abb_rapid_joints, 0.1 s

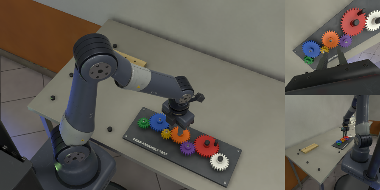R joints 42 24 103 0 52 -24, 337 -249 109, 1 -1 -100, -31 -95 1, 32. Torso joints 457. Base. Camera -330 -480 1177, 54 30 -78, 49 -87 0
MoveAbsJ [41.8,23.6,103.2,-0.2,52.4,-23.9], vmax, fine, tool0;
g_MoveTo 31.9;
Set_torso [456.7];
Set_base [0.0,0.0,0.0];

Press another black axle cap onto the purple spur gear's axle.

MoveAbsJ [36.6,18.2,111.4,0.0,50.1,-20.8], vmax, fine, tool0;
Set_base [-0.1,-0.1,0.0];
